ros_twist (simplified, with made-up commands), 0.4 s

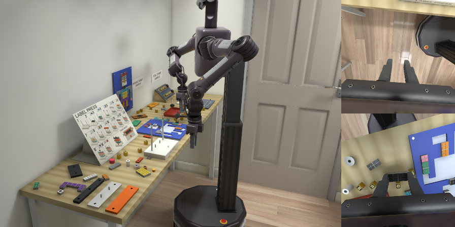R 202 -106 97, -5 8 -100, 48 87 5, 41. L 154 479 111, 0 -1 -100, -34 -94 1, 25. Base. Camera 224 1854 766, 3 -94 -34, -100 -3 1

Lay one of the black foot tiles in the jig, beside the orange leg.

right_twist: {linear: {x: 0.012, y: 0.222, z: -0.023}, angular: {x: 0.01, y: -0.03, z: 0.24}}
right_gripper: {position: 0.031}
left_twist: {linear: {x: 0.000, y: 0.000, z: 0.000}, angular: {x: 0.00, y: 0.00, z: 0.00}}
left_gripper: {position: 0.025}
cmd_vel: {linear: {x: 0.000, y: 0.000}, angular: {z: 0.000}}
